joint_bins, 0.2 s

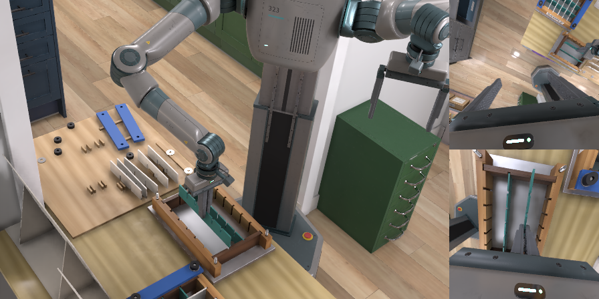R joints 78 26 -107 96 75 -69 20, 582 -113 958, 0 -1 -100, 81 -59 1, 4. L joints 138 48 -120 92 -60 97 -143, 576 360 1454, 0 0 -100, 0 -100 0, 128. Torso joints 924. Base. Camera 1837 224 2320, -74 -17 -65, -28 96 7

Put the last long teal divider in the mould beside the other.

127 128 128 127 127 129 127 1 128 128 128 128 128 128 128 255 128 128 128 128
